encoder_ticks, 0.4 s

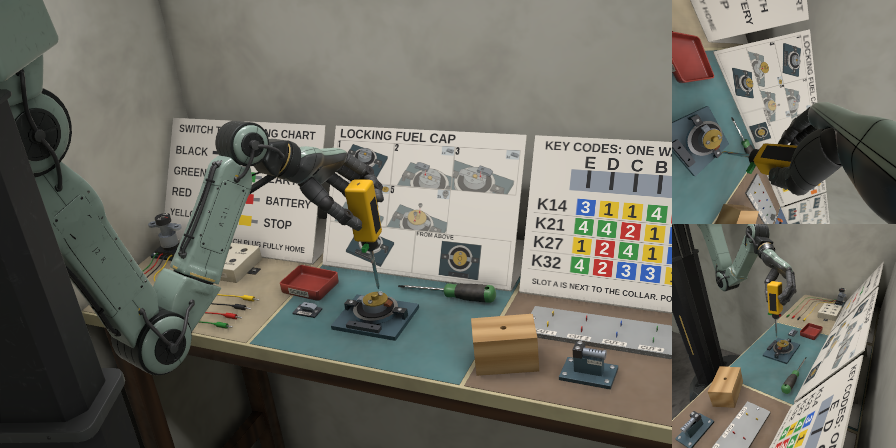R joints 34 9 129 -15 -88 -43, 464 -355 240, -15 -63 -77, 98 -21 -1, 36, tips 21 29 149, 27 84 150, 5 83 150, -17 82 146. Torso joints 705. Camera -899 -640 949, 86 21 -46, 15 -98 -16
2438,2147,3521,1882,1046,1562,36,21,29,149,27,84,150,5,83,150,-17,82,146,705

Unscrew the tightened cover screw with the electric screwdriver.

2394,2124,3505,1843,1075,1613,21,20,63,137,26,63,144,5,72,146,-16,78,145,705
